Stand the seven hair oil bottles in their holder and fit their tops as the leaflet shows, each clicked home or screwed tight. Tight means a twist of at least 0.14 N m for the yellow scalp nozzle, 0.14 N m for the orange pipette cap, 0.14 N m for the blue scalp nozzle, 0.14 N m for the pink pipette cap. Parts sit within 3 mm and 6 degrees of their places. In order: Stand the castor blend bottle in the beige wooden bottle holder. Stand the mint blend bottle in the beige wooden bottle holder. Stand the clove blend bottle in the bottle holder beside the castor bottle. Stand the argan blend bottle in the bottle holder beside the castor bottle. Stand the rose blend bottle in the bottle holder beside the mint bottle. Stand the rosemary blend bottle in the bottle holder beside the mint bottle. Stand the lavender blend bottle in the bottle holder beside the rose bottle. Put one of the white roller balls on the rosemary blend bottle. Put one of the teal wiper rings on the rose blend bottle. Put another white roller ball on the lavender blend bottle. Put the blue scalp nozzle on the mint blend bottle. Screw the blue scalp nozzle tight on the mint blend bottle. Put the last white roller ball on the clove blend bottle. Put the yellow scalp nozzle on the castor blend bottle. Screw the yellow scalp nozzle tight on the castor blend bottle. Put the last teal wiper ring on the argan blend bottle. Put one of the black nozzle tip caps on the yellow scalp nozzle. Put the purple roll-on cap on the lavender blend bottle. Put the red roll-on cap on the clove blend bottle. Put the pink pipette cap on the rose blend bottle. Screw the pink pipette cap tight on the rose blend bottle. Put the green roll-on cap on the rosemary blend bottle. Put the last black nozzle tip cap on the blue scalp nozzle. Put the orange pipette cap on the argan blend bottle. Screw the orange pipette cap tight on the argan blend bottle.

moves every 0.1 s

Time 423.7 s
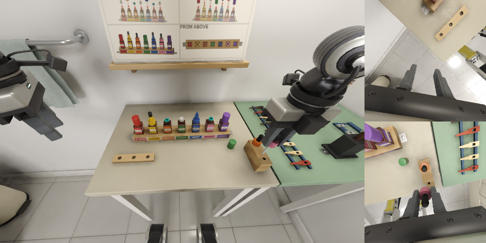C545 R559567298500600496600500503025e623516262 L423558297500600500555500417039e374523248 E500545

R467479531494512500500e469473542
R464485535497517500500
R464491537502522500500
R463497538505525500500
R463499539505526499500
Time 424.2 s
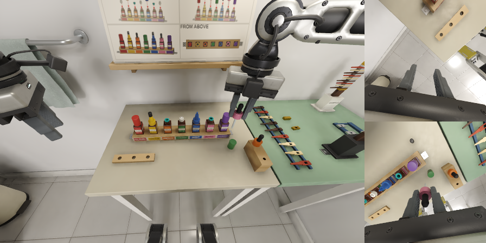C545 R539561318499600495594500465025e604505283 L423558297500600500555500417039e374523248 E500545

R464500537504525499500e460488526
R470501529504520499500
R479501520503514499500
R489502511502508500500
hold
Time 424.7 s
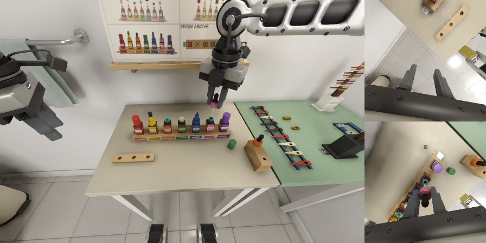C545 R526561329500600500580500440025e589501292 L423558297500600500555500416039e374523248 E500545

hold
hold
hold
hold
R500506500
R500514500
